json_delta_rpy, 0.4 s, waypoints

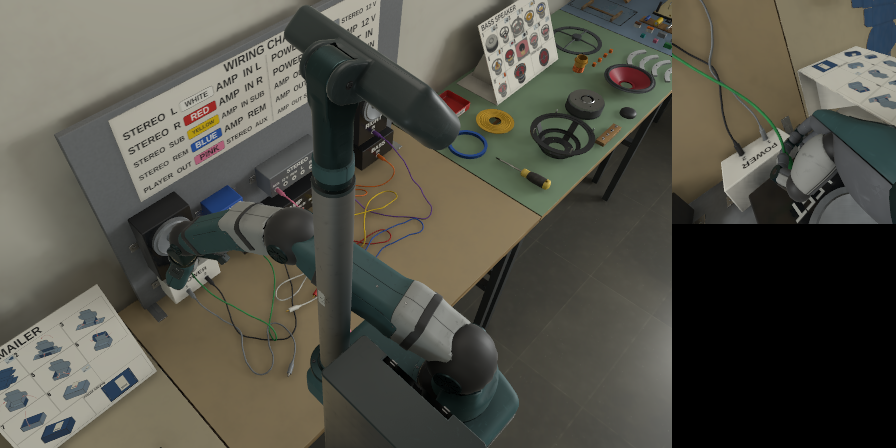R -76 687 162, 49 51 -71, -81 -3 -58, 0, tips 19 39 104, 20 52 106, 7 45 63. Base. Camera -373 -164 1326, 44 46 -77, 72 -69 0

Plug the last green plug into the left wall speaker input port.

{"arm": {"position": {"x": 2.1, "y": 11.6, "z": 3.4}, "rotation": {"roll": 0.6, "pitch": 0.2, "yaw": -0.3}, "thumb": {"thumb_x": 0.8, "thumb_y": 16.5, "thumb_z": -8.9}, "index": {"index_x": 3.4, "index_y": -16.1, "index_z": -10.8}, "middle": {"middle_x": 0.0, "middle_y": 0.0, "middle_z": -0.1}}, "base": {"forward": 0.4, "left": 0.0, "turn_left": 0.0}}
